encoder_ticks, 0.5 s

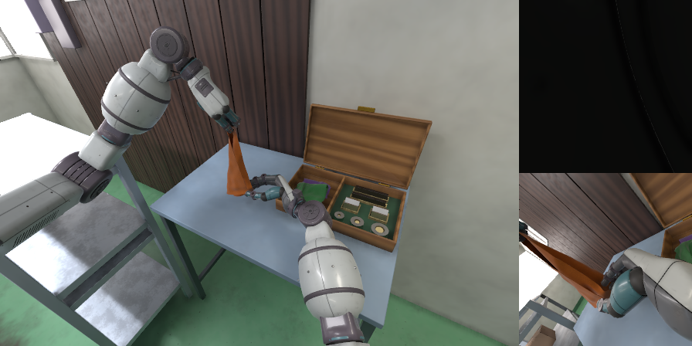R joints 64 24 -42 81 108 -41 19, 797 84 993, -30 94 -17, 95 31 0, 30, tips 21 33 153, 30 83 155, 6 83 155. L joints 93 30 -33 89 83 -100 -76, 800 143 1226, 52 -2 -86, 37 91 20, 0, tips 19 -55 152, 30 -66 155, 5 -57 153. Torso joints 475. Base. Camera 289 -304 1554, 65 45 -61, 52 -85 -8
2779,2318,1576,2972,3273,1579,2265,30,21,33,153,30,83,155,6,83,155,3105,2388,1669,3065,2991,907,1184,0,19,-55,152,30,-66,155,5,-57,153,475,0,0,2048

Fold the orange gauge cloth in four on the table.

2779,2311,1576,2962,3273,1578,2259,12,21,41,153,30,71,155,6,72,155,3106,2388,1668,3065,2991,906,1183,0,26,-87,136,29,-41,143,7,-50,148,475,0,0,2048
